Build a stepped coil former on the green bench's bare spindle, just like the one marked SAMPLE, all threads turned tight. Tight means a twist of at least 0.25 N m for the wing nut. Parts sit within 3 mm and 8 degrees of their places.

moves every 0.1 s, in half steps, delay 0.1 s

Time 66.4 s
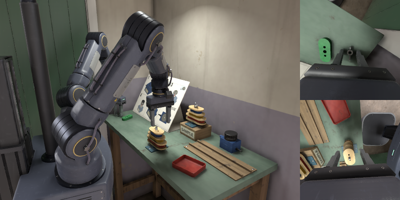C517 R510599470500600500409500459064e495503405 L445633592500600500421501561040e430512546

R535498383500520500500 L499502497500500500460
R537504384500522500500
R536504386500520500500
R535506383500522500500
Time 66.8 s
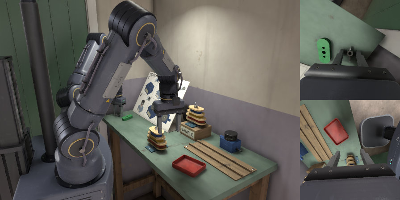C517 R517598447500600501404501473064e489499388 L445634592500600500421500561040e431513547

R533506387500520500500
R529504405500518500500
R523502427499512502500
R512500461497506501500
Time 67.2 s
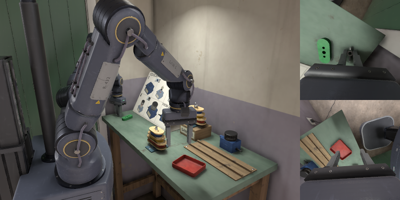C517 R524599426500600501401500486064e482497377 L445634592500600500421500561019e431513547

R504500486498502499500
hold
hold
L502464492
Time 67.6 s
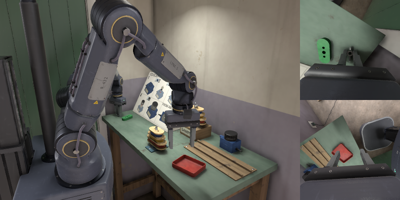C517 R525600423500600500401500487064e481497375 L445634592500600500421500561019e431513547

L509432482500502500500
L523414453
L538416425500504500500
L554430399500506500500
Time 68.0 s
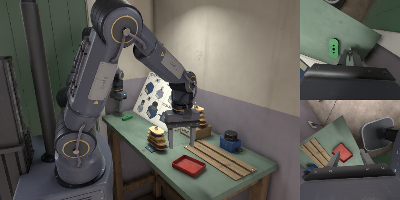C517 R525600423500600500401500487064e481497375 L449621586500600500421500562019e428506540

L560450389500506500500
L563468384499506502500
L564476382499506502500
L564480382498506499500
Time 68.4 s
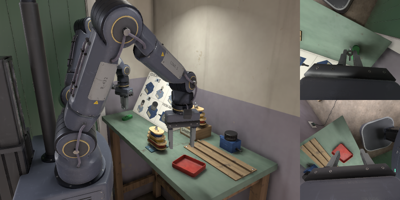C517 R525600423500600500401500487064e481497375 L461612564500600501424499565019e424496526

L564480382498506499500
L563480384498506499500
L564480382500506500500
L564480382500506500500
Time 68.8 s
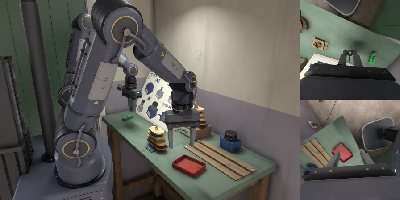C517 R525600423500600500401500487064e481497375 L474608540500600500427500568019e424493519

L566480379500506500500
L565480380498506499500
L565482380498506499500e545498457
L563482384498506499500
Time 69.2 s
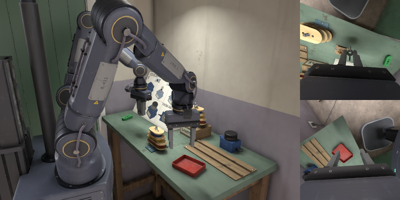C517 R525600423500600500401500487064e481497375 L488604516500600501430499571019e430492513

L565484385498506499500
L559490393498506499500
L553496404
L534508432500504500500
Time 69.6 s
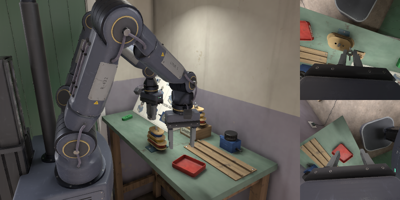C517 R525600423500600500401500487064e481497375 L501602493500600500433500574019e440493503

L516518465
L504520489
L500514500
L499508502
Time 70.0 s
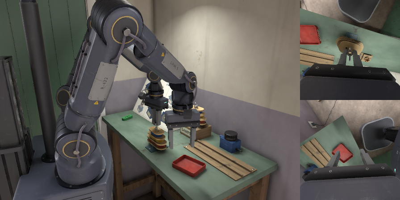C517 R525600423500600500401500487064e481497375 L505605486500600500434499575019e447495498

hold
L497500501
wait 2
L496502502
L496506502
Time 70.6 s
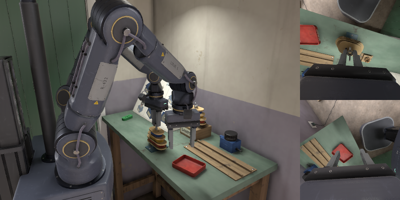C517 R525600423500600500401500487064e481497375 L505606486500600500434500575019e447495498

L496508502
L499510502
L499512502
L497512501
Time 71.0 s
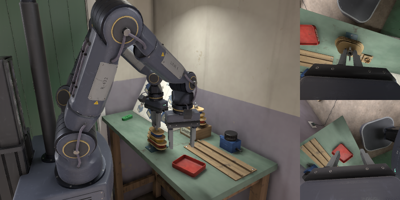C517 R525600423500600500401500487064e481497375 L505608486500600500434500575019e448496498

L496512500
L496510500
hold
L497498501500500500500
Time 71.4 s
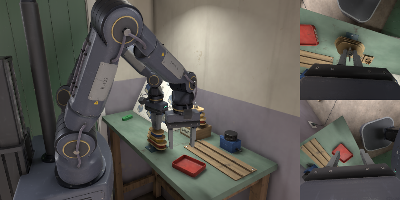C517 R525600423500600500401500487064e481497375 L505610486500600500434500575019e450496498

hold
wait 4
L495500501500514500500
L495500501500534500500
L495500501500564500500
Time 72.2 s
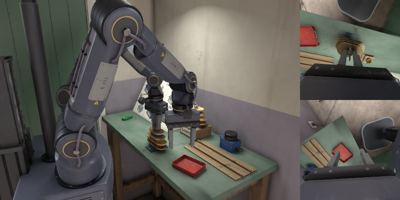C517 R525600423500600500401500487064e481497375 L505610486500600500439500579019e449496498

L495500501500592500500
L495500501500606500500
L495500501502608501500
L495500501502600501500
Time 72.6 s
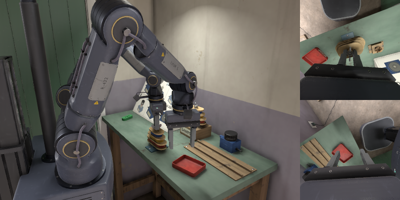C517 R525600423500600500401500487064e481497375 L505610486501600500497500600019e450497504

L495500501502586501539
L493500503501554503500
hold
hold
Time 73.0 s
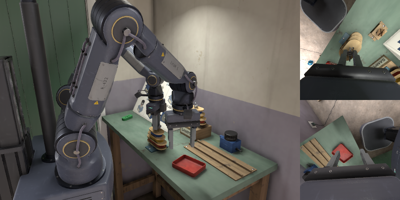C517 R525600423500600500401500487064e481497375 L505610486500600500545500589020e450499508

hold
hold
hold
hold
